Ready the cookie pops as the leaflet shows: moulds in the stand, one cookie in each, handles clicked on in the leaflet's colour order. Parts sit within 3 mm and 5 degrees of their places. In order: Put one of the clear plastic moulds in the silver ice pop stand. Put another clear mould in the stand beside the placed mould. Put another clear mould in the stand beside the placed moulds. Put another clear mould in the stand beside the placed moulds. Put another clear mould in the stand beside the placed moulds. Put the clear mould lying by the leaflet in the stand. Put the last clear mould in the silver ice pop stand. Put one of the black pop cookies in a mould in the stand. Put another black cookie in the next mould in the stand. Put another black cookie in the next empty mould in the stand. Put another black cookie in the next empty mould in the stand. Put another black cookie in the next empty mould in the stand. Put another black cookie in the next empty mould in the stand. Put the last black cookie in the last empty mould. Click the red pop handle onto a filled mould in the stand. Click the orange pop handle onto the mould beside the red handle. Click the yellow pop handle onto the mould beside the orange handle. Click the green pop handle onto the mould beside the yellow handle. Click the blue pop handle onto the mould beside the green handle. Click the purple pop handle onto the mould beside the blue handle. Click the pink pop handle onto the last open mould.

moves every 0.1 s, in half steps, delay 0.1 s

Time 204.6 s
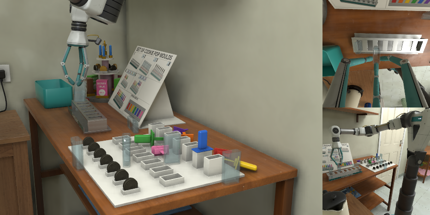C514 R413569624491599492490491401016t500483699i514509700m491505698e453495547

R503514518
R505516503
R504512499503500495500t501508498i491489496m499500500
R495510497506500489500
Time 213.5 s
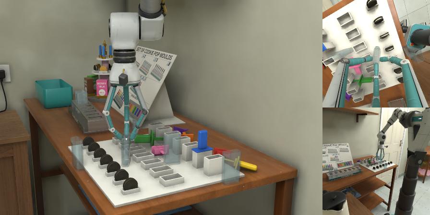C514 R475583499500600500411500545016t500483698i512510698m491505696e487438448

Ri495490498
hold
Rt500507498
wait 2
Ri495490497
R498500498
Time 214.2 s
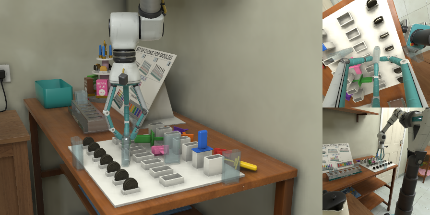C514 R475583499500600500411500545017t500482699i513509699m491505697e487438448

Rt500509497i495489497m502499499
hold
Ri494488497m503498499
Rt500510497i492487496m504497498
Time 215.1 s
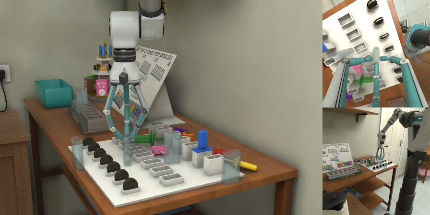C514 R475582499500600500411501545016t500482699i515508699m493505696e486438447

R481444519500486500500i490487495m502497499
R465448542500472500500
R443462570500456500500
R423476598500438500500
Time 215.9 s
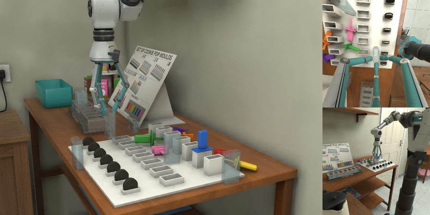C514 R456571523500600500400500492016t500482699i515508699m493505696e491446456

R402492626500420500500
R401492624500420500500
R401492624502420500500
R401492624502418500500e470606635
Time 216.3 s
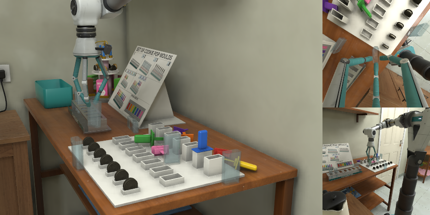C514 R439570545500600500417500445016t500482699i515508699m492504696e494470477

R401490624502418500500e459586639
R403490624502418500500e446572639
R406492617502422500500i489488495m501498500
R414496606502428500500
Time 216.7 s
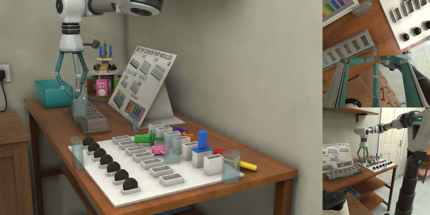C514 R422569568500600500454500411016t500482699i515508699m492504696e486488502

R431498585502442500500
R451500557502460500500
R473502531502478500500
R488500510
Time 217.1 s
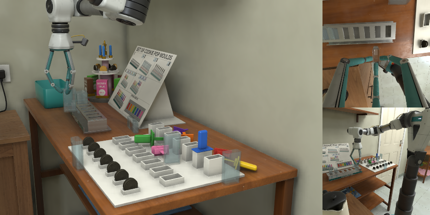C514 R411569582500600500485500401016t500482699i515508700m492504697e476495520

hold
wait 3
R497498496
hold
hold
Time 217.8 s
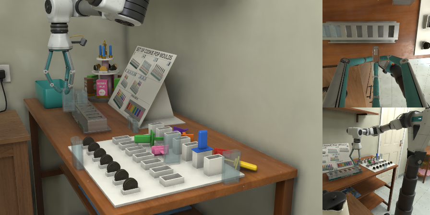C514 R410569583500600500487500401016t500482699i515508700m492504697e475496522

hold
R507498529498500502500
R515496564497500505500
R525496601495500509500
R530496621494502511500
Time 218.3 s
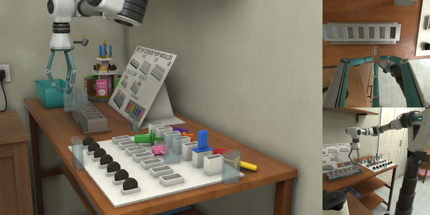C514 R411569587498600499487499401016t500482699i515508700m492504697e474496524

R533498624494502511500
R530496621496502511500
R525498597
R518500572
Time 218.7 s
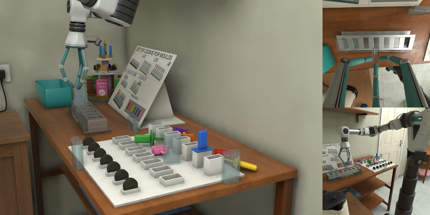C514 R416569609491599494487493401016t500482699i515508699m492504697e465496534

R511510539502500500500
R505516517
R503516504
R502512502503500495500
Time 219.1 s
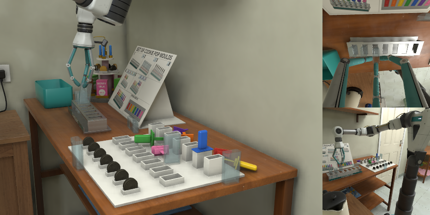C514 R419571618489599494487493401016t500482699i515508700m492504697e460496540

R493508497506500489500
R485508492509500480500
R476508490510500478500
R476508490509500480500
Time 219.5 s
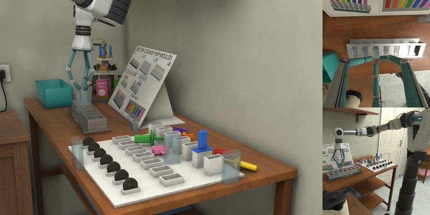C514 R419573619495600497486496401016t500482699i515508700m492504697e460496540

R484504490506500487500
R491500495
R497498496500500498500
hold
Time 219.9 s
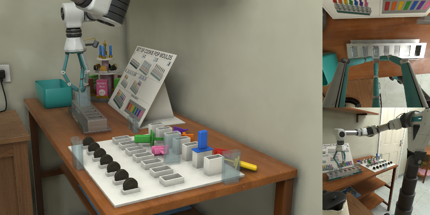C514 R417575618504600501486502401016t500482699i515508700m492504697e459496540

hold
R498506498
R498516498t501509497i488488494m502499499
R498528498
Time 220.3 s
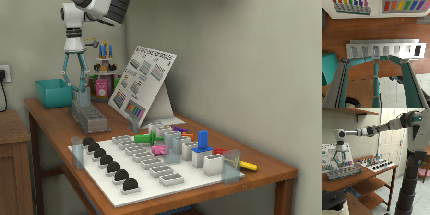C514 R417575618504600501486501401016t500482699i515508700m492504697e459496540

R496532499
R498528498
R498520498t501507498i492491496m501499499
Rt500502500i497497499m501500500
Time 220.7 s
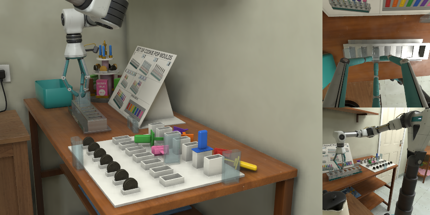C514 R417581618504600500486501401016t500482699i515508699m492504697e458499540

Rt500499500i501500500m499500500
R498498498t500499500i501500500m499501500
R498498498t500498500i501501500m498501500
Rt500498500i501501500m497502500
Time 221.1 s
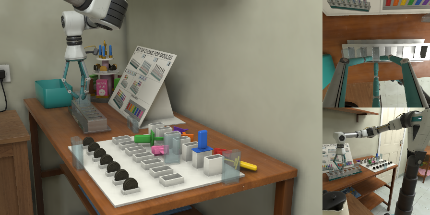C514 R417582618504600501486501401019t500480699i516509700m491504697e458499540

Rm498501500
Ri502501500m497502501
Rm494504502
Rm494504502
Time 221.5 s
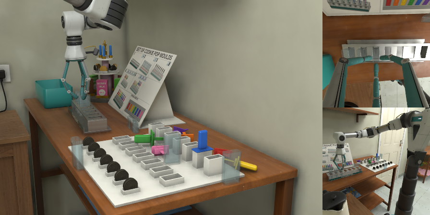C514 R417582618504600501486501401024t500478699i518510700m488506697e458499540

Ri501501500m495503502
Rm497502501
Rt500500501
hold
R498496498
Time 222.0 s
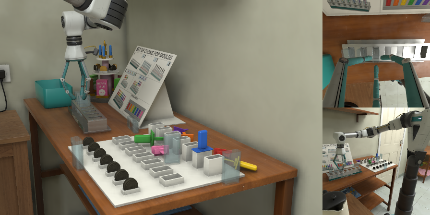C514 R417582618504600501486501401031t500478700i519511700m481511699e458499540

R498488498
R497476496
R502456489
R512440478t500498500i502501500m498501500
R533430456t500492500i506504500m493504500
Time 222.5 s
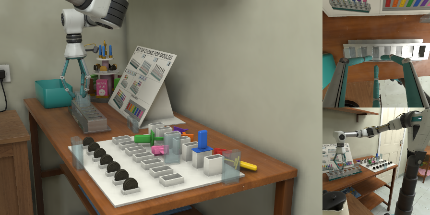C514 R417579618504600501486501401031t500478700i519511700m481511699e459498540

R551430431m494504500
R571442405
R585458388498500502500
R593476377
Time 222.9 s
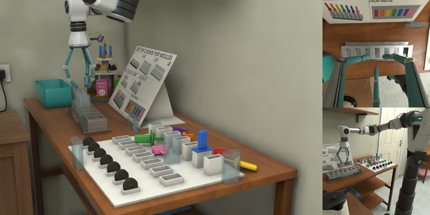C514 R425568608504600501486502401046t500470700i525515700m475515699e470493531

R596488372
R598494370498498502500
R600496372
R598496370
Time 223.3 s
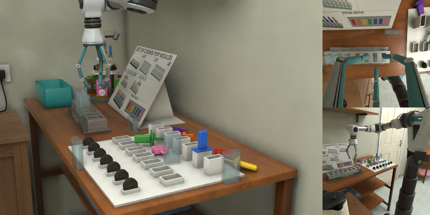C514 R443565586503600501487502401046t500470700i525515700m475515699e485486508

R598496370
R598496370498500502500
R598496372
R598496372
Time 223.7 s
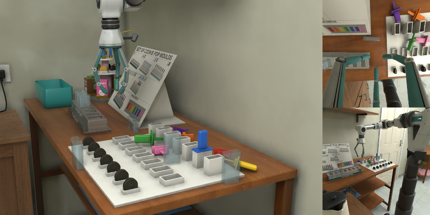C514 R461565563503600501487502401046t500470700i525515700m475515699e493473483

R598496372
R600496372500500502500e480402384
R600496370
R600496370
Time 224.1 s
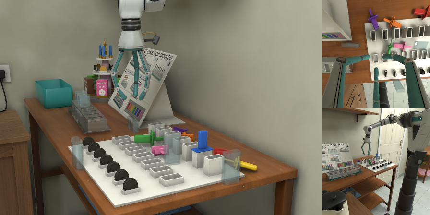C514 R479565541502600501487501401046t500470700i525515700m475515699e492454461

R598498370
R600498372500500502500
R598498372e466464433
R600502372e469480434
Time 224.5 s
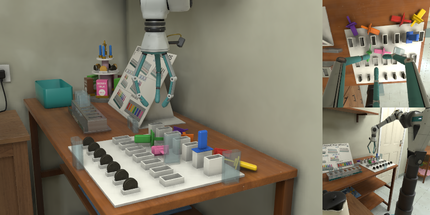C514 R497565518500600501487501401046t500470700i525515700m475515699e486440445

R598508372e474496443
R598512372500498500500e480508453
R598516372e485520458
R596518374e487530460
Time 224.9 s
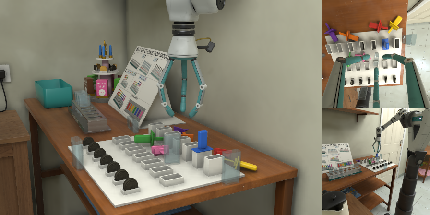C514 R515566496499600501487501401046t500470700i525515700m475515699e481437433

R593520377500500500500
R579522393
R565526416500500500500
R540524449
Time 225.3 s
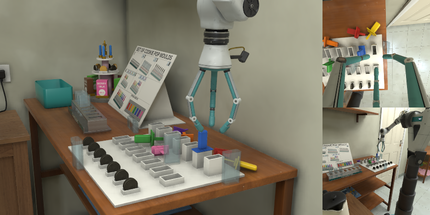C514 R532570474498600502488502401046t500470700i525515700m475515699e478442426

R520520474
R505510491
hold
hold
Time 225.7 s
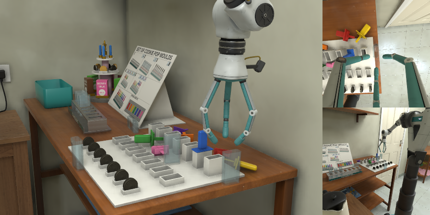C514 R538574467498600502488502401046t500470700i525515700m475515699e479446426

hold
R496498503
hold
R497498505
R497498507
R497498507
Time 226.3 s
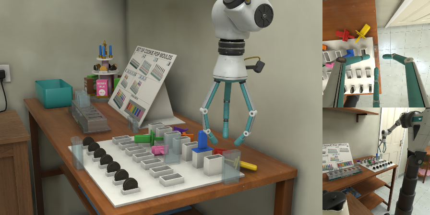C514 R538574467499600502488501401046t500470700i525515700m475515699e479446426

hold
hold
hold
R496500503498498500500
R496506503496496499500
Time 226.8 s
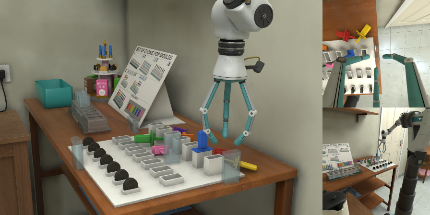C514 R538575468499600502488501401046t500470700i525515700m475515699e479446426

R497518505496494499500
R498530502
R498540502
R498542500t500504500i497498500m502499500
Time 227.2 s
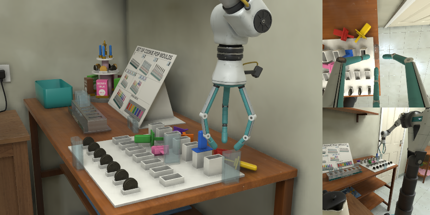C514 R538579468499600500491499400046t500470700i525515700m475515699e481447428

R496536503t500509500i492495500m507496500
R496524501t500513500i489493500m510494500
Rt500513500i489493500m510494500
R496502501t500506500i495497500m504497500
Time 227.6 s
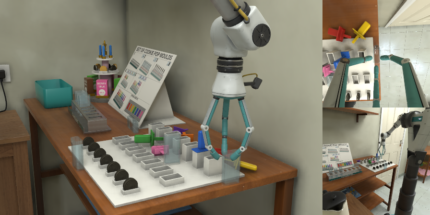C514 R538585468499600500491499400026t500481700i517510700m483510699e483451430

Rt500500499i500499499m504497500
Rt500505498i495495498m503498499
Rt500510497i489493496m508496497
Rt500514496i484490494m511494495
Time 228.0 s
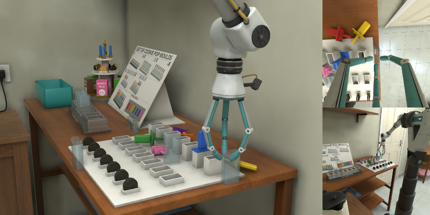C514 R538585468499600500491500400020t500483700i515510700m488507699e483451431

Rt500513496i484488494m510494496
Ri485486494m509495497
Rt500508498i491488496m504498499
hold
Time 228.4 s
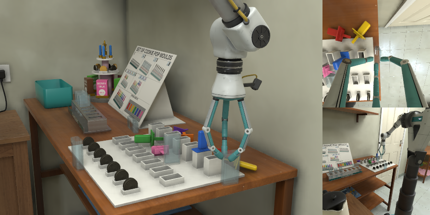C514 R538585468499600500491500400016t500485699i513512700m491505698e483451431

Ri491488496
Rt500509497i490488496m505499498
hold
R498496500
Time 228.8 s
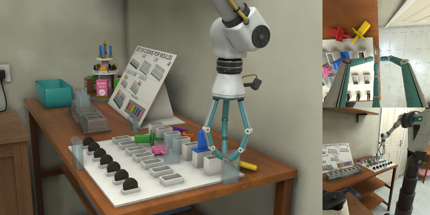C514 R538585468499600500491500400017t500485700i514511700m491505698e483451431

R498496498
Ri490487495
hold
hold
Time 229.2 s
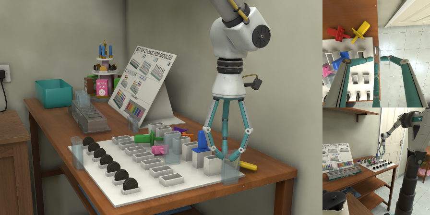C514 R538585468499600500491500400017t500485699i515511700m491506697e483451430

R496488501
R496474501498498500500
R492454501498496500500e492490489
R486434498500492500500
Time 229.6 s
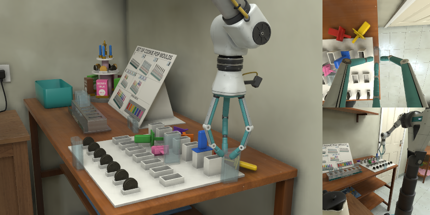C514 R538583468499600499491499400016t500485700i515510700m491506697e482450430

R465416496500480500500
R441404490500466500500i490487495m503499499
R413400490500448500500
R396404497500436502500
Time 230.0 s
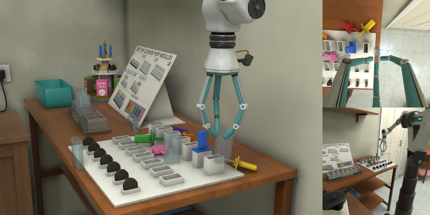C514 R532569467500600499506499400017t500485700i515510700m491506697e477442424

R386422521500422502500t500511497i488486495m505498499
R385444552500414502500t500512497i486485494m507497498e470474477
R387470588500406502500t500512496i486485493m507496497e498494500
R389486610500402502500e522508521
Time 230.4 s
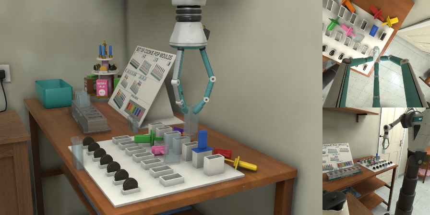C514 R512556471501600499551499414016t500485700i516510700m492505697e466430415

R391496622500400502500e539516540
R389498626500400502500m506497498e549524551
R387498624500400502500t500511497i487487494m503498499e555530562
R387498624500400502500t500509497i489488495m501500500e561538573
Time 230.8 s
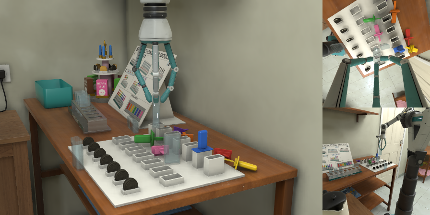C514 R493555492500600499591499459016t500485699i515510700m492505697e471431420

R385500625500398502500e567550582
R387500626500398502500
R389500626500400502500
R393504625500400502500
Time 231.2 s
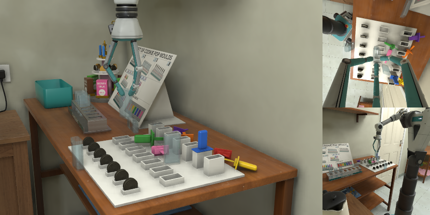C514 R473555514500600500598500521017t500485699i515510700m491506698e482438434

R406512629500402502500
R424524637502404502500
R441534642502406500500i488487495m502498499
R451542642502408500500t501510497
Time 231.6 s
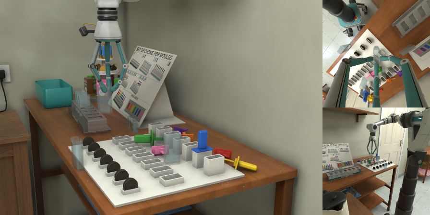C514 R458558537499600500569501572017t500485699i515510700m492506698e492454458

R460546635502412500500m503498499
R466544621502422500500i487487494
R475534589502442500500
R481524556502462498500t501512497i486486494m504497499
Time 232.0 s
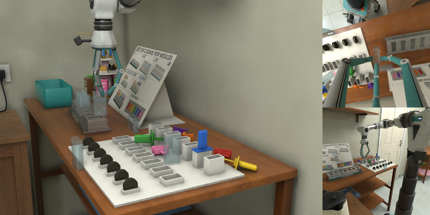C514 R451566561499600499524501597016t500484699i515510700m491505698e493472483

R490512524t501512496i485485493m505497498
Rt501512496
Rt501512496
Rt501512496
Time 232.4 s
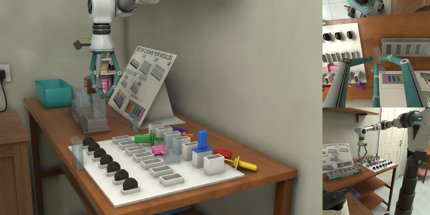C514 R449569566500600500512500599016t500485699i515510700m492505698e491478490

Rt501509498i489488496m501500500
hold
Ri489488495
R497498496t501510497i488488495m501499499
R499498494
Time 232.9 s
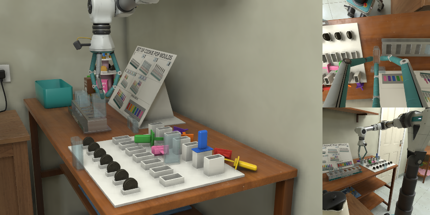C514 R449569566500600500512500599017t500484700i515510700m491506698e491478490

hold
hold
Rt501510497i488487494m503498499
hold
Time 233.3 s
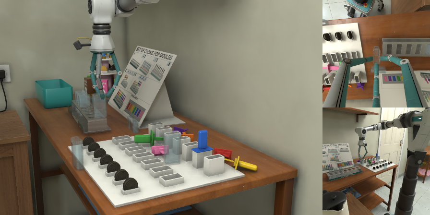C514 R450569565500600500512500599017t500485700i515510700m491506698e492477489

hold
R482496527502498498500i488487494
R465496559503498495500t501511496e484526560
R447496594503500491500e472536596
